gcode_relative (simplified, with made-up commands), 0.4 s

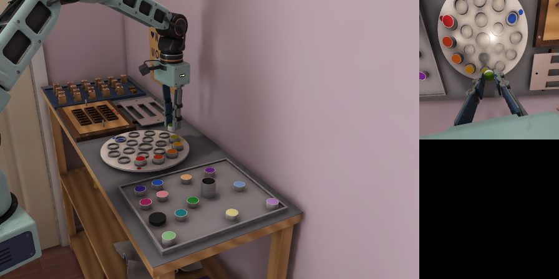R 618 142 77, 0 0 -100, 6 100 0, 26. Camera -102 -724 568, 64 63 -44, 71 -70 3

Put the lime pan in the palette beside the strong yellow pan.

G91 G1 X-2.2 Y31.1 Z-19.7 A-0.2 B0.1 C0.8 S16.4
